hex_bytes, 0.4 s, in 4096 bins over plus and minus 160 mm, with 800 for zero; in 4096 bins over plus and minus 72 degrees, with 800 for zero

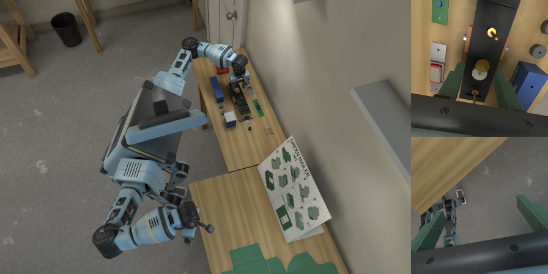R -113 1375 381, 0 100 0, -20 0 -98, 110. L 129 1548 1264, 1 100 0, -96 1 -26, 46. Base. Camera 1645, -4 86 51, 100 4 0

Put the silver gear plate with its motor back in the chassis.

8008008008008008000006095558E6800800800954800800800
